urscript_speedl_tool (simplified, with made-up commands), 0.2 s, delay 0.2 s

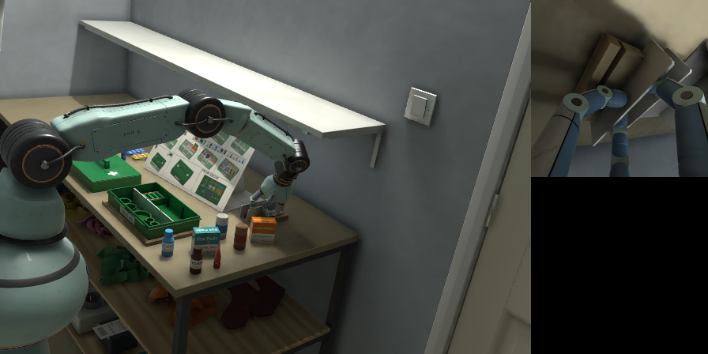R 100 745 1562, -21 89 39, -61 -44 66, 22, tips 0 0 139, 25 15 148, -23 15 149. Base. Camera 779, 5 38 93, 99 -14 0

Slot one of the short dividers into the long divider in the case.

speedl(in_tool([-0.006, 0.022, -0.048, 0.00, 0.00, 0.00]), a=5)
rq_move(225)
set_thumb([0.000, 0.000, 0.000])
set_index([-0.009, -0.004, -0.001])
set_middle([0.009, -0.003, -0.003])
set_base([0.000, 0.000, 0.00])
